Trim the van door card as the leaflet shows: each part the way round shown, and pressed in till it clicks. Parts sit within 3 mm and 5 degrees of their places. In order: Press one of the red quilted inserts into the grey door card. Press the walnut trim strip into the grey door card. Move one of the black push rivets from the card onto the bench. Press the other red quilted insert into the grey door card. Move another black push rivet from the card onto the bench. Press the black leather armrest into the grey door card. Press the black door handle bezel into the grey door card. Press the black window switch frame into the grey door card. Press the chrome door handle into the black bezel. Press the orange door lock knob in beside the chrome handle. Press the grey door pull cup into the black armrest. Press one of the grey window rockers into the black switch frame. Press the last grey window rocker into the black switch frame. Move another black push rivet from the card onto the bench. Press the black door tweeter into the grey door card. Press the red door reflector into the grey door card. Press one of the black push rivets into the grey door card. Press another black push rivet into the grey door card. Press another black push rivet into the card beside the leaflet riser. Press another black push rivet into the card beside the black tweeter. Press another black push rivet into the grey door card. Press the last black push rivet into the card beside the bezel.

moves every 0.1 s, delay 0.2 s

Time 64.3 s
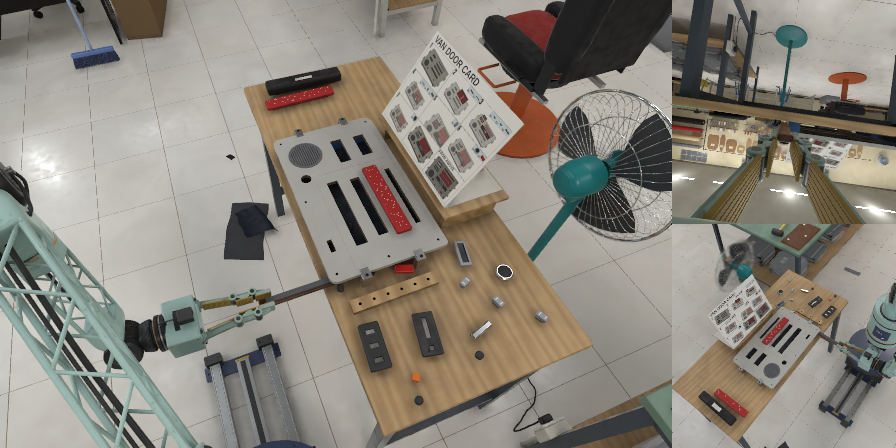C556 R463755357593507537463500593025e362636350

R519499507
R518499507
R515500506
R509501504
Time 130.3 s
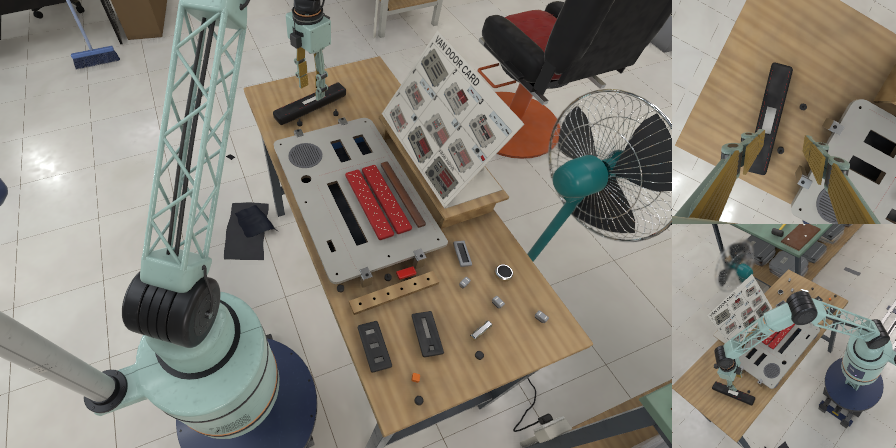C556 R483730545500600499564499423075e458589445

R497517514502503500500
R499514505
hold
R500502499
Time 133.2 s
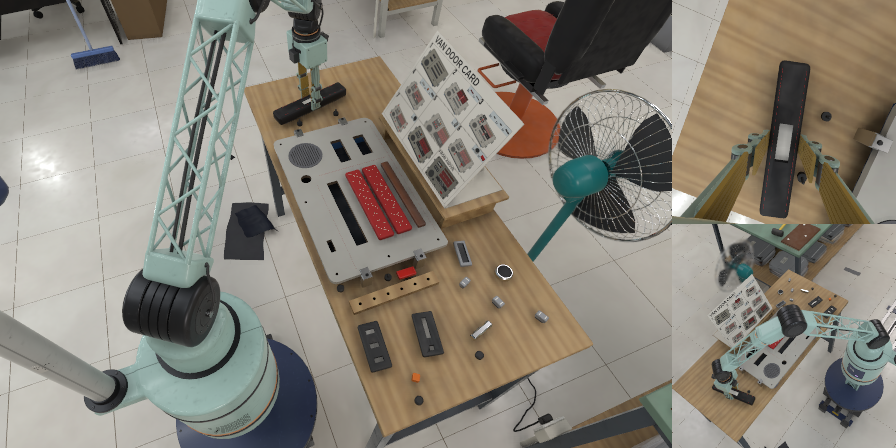C556 R482747551500600500559500420055e458599453

R507460475500495501500
R511474458499490501500
R513487448499487501500
R513493446499486500500
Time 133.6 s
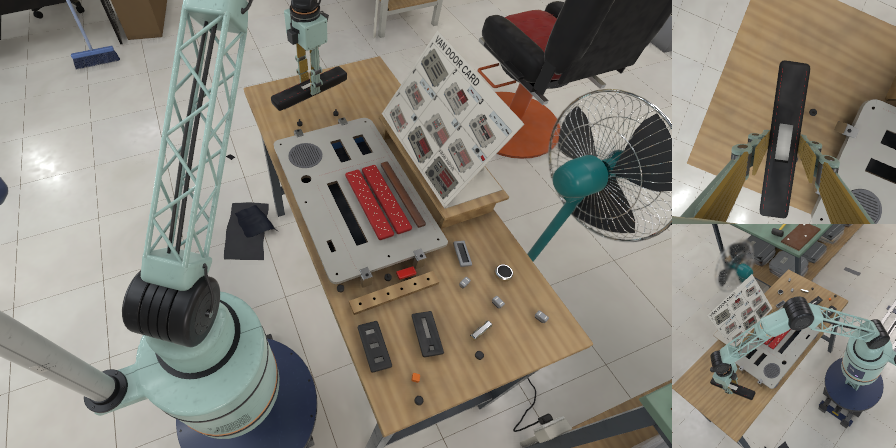C556 R484729544500600501564501423055e458585441

R515498446498485500500
R514499446497484500500
R514499446497483500500
R514499445497482499500
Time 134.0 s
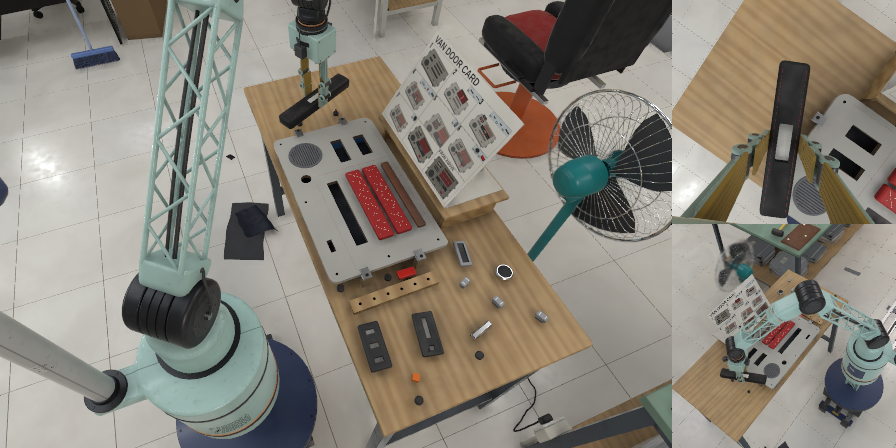C556 R490727521500600503579502439055e460572425

R514499446498482499500
R514499446497481500500
R514499446497481500500
R514500446497481500500
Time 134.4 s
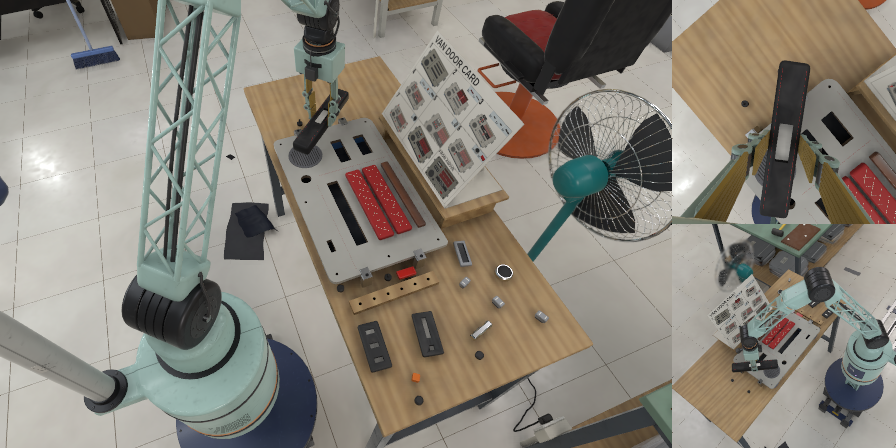C556 R496727497500600503593501463055e463563411

R514499446498481499500
R514499446498482500500
R514499445497482500500
R514500446497483499500
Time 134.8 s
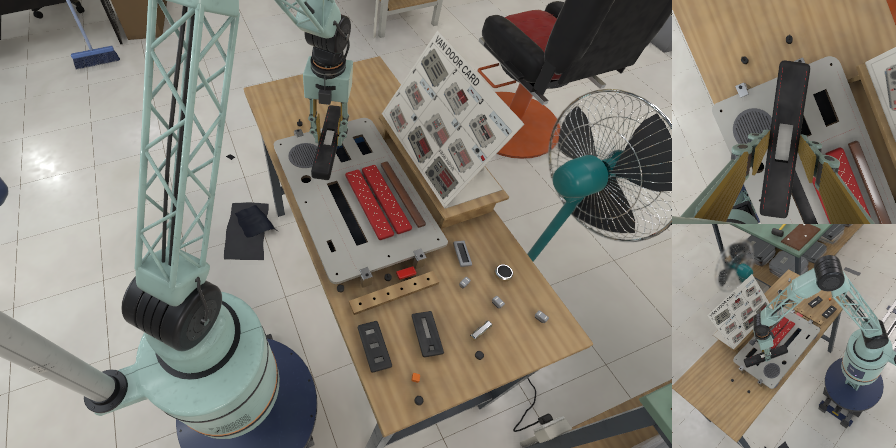C556 R502727473500600503600500492055e465556397

R513499446498484499500
R514499446498484499500
R514502445497485500500
R514506448497487500500
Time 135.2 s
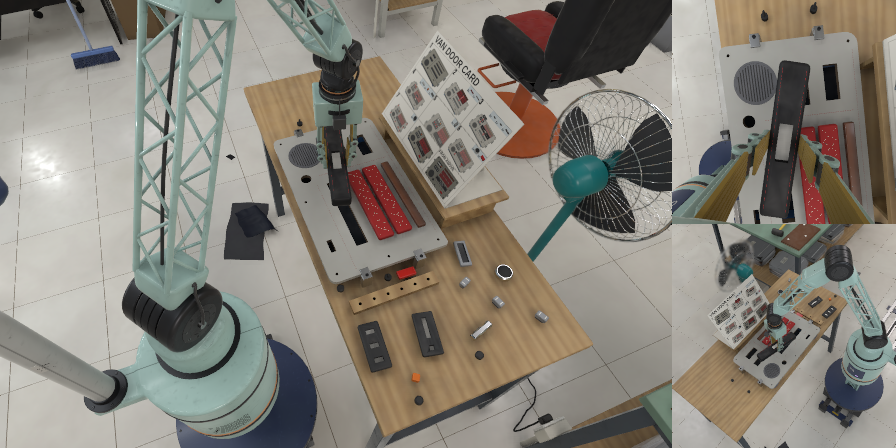C556 R508727450500600503598500519055e467550384

R512513456498490499500
R509519467498493499500
R505521482
R502518494497499499500
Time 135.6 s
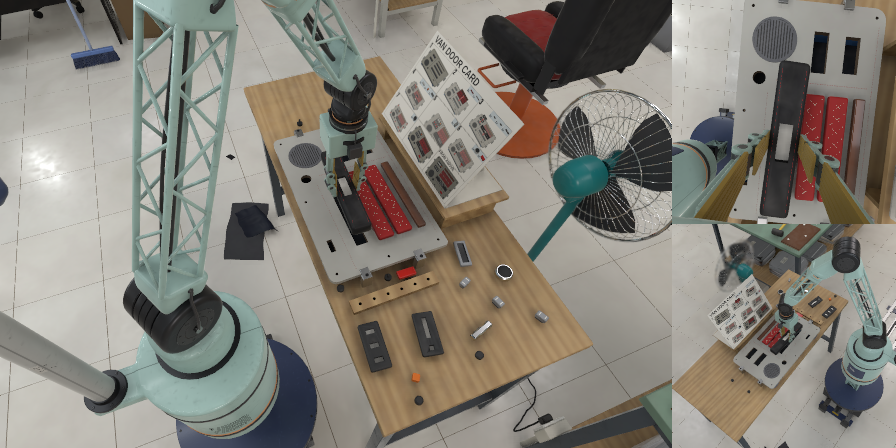C556 R514731429499600503593500536055e471549377

R500510500
R500504501
hold
hold
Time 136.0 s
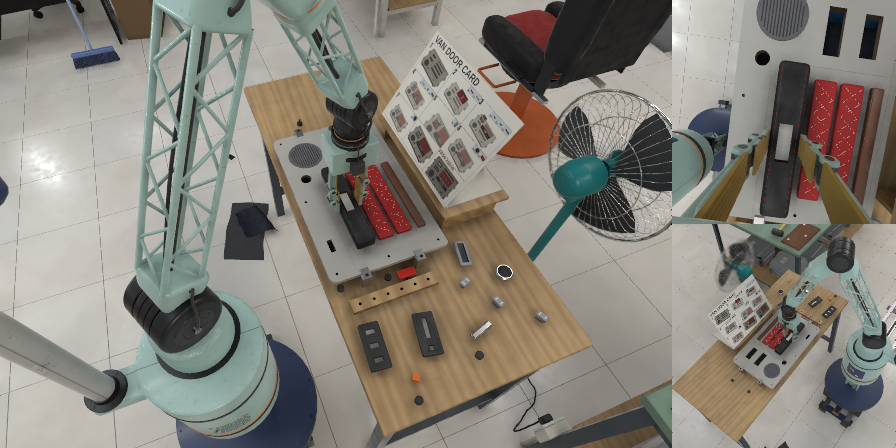C556 R515737426500600500593500538055e474552381

hold
R500500500
R500502500
R500504501500501500500
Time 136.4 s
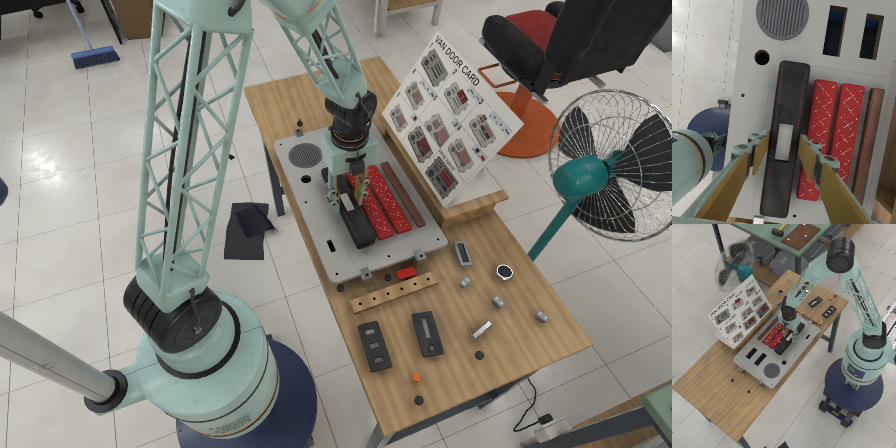C556 R515737426500600500593500538055e474551381

R500504501
R500504500
R500505499
R500507499
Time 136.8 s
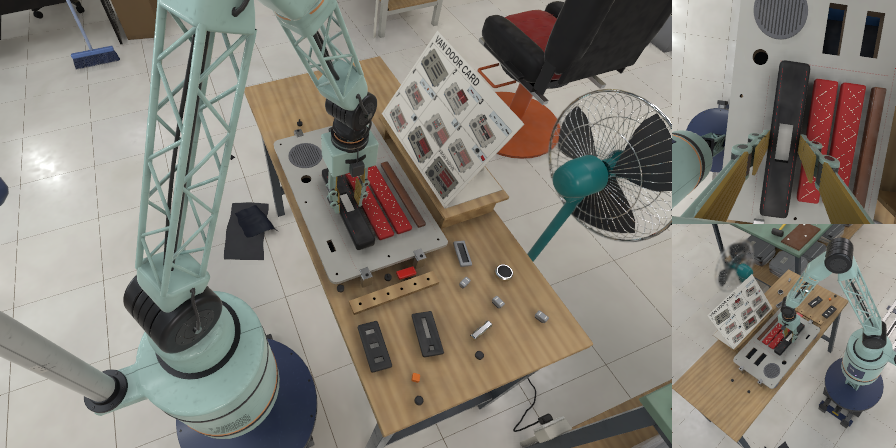C556 R515739426500600501593500537055e475552382

R500506500
R500504501500500500500
hold
R500499500
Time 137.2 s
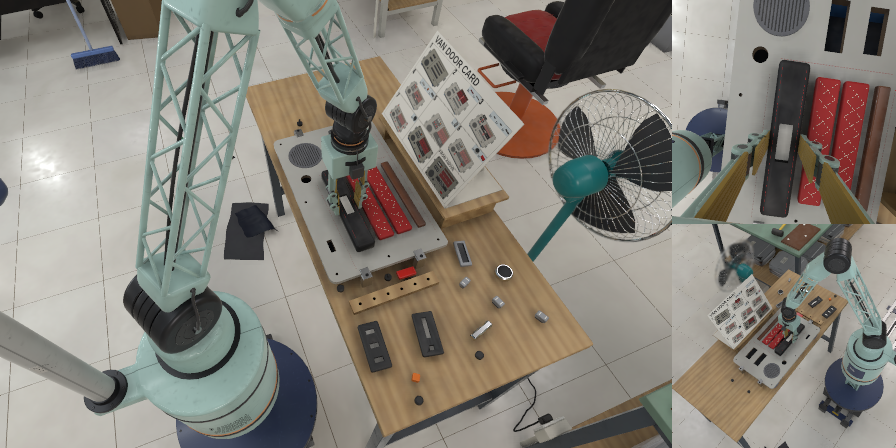C556 R514741426500600499593500537055e476553383

hold
hold
hold
hold
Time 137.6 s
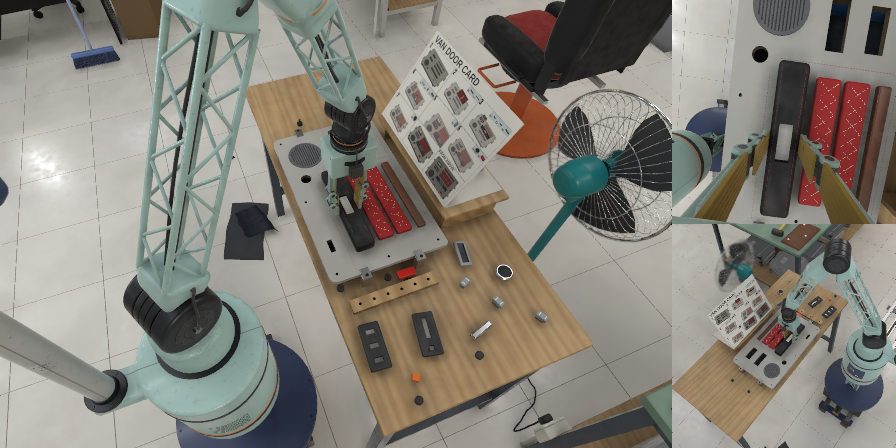C556 R514741426500600499593500537055e476553383

hold
R501500501
hold
R501501501
hold
hold
R500499500500500500500
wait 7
R500500500500500500515
R500500500500500500507
hold
hold
R500497500
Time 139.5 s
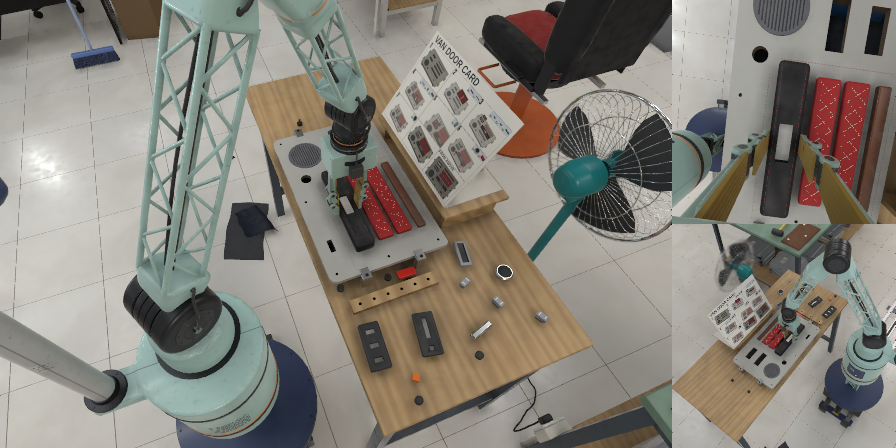C556 R514741426500600499593500537062e476553383

R500486500501500501500
R503475496501500501512
R511473481500501500500
R520478466500502500500
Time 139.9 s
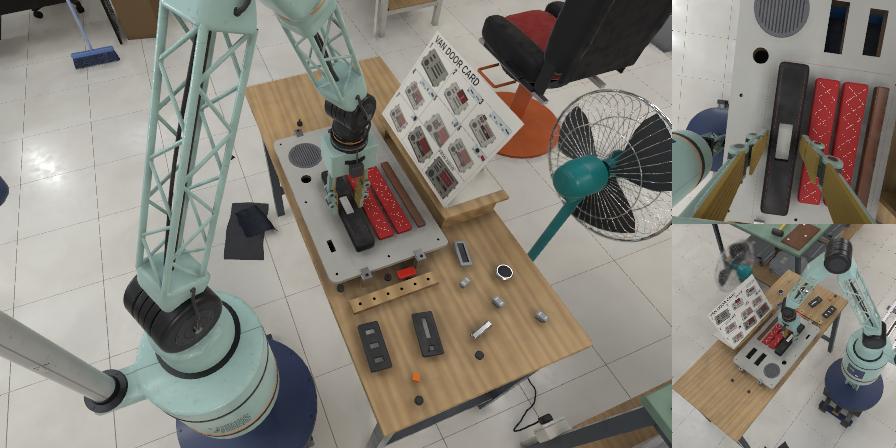C556 R514737426500600500593500537062e473550378

R526487456500503500500
R528496451499503500500
R528500451498503500500
R528500450498503499500
